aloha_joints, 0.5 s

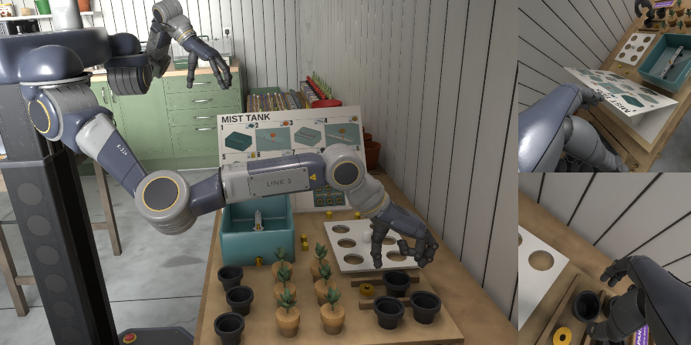R joints 32 65 -53 45 46 -57 1, 711 -321 95, 1 0 -100, 100 3 1, 64, tips 14 7 125, 24 86 125, 6 86 125, -10 40 66, -21 40 59. L joints 87 94 -36 130 114 -93 29, 300 226 362, 0 0 -100, -92 40 0, 96, tips 15 12 123, 21 -106 124, 4 -106 125, -13 -107 122, -28 -104 102. Torso joints 562. Base. Camera 477 -1002 560, -3 93 -37, 100 1 -6
[1.523, 1.647, -0.622, 2.264, 1.988, -1.631, 0.506, 1.00, 0.015, 0.012, 0.123, 0.021, -0.106, 0.124, 0.004, -0.106, 0.125, -0.013, -0.107, 0.122, -0.028, -0.104, 0.102, 0.567, 1.133, -0.933, 0.789, 0.811, -0.997, 0.012, 0.67, 0.014, 0.007, 0.125, 0.024, 0.086, 0.125, 0.006, 0.086, 0.125, -0.010, 0.040, 0.066, -0.021, 0.040, 0.059, 0.562, 0.000, 0.000, 0.000]

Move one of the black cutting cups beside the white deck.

[1.523, 1.647, -0.623, 2.264, 1.988, -1.631, 0.506, 1.00, 0.015, 0.012, 0.123, 0.021, -0.106, 0.124, 0.004, -0.106, 0.125, -0.013, -0.107, 0.122, -0.028, -0.104, 0.102, 0.555, 1.122, -0.934, 0.767, 0.802, -0.986, 0.018, 0.67, 0.015, 0.007, 0.125, 0.024, 0.087, 0.125, 0.006, 0.086, 0.125, -0.010, 0.041, 0.065, -0.021, 0.040, 0.058, 0.562, 0.000, 0.000, 0.000]
